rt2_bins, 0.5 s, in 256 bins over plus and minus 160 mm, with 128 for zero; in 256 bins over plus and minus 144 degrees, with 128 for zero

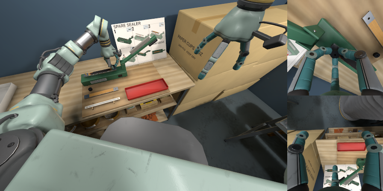R 423 -160 329, 0 0 -100, 0 100 0, 142, tips 0 -82 147, 71 41 147, -71 41 147. L 593 342 103, 0 0 -100, -97 -23 0, 19, tips 0 17 146, 15 -9 146, -15 -9 145. Base. Camera 97 15 544, 55 12 -83, 21 -98 0

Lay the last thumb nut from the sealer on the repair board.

0 128 128 128 128 128 128 0 128 128 128 128 128 128 128 128 128 128 128 130 128 128 130 248 128 128 128 128 128 128 128 128 128 128 128 128
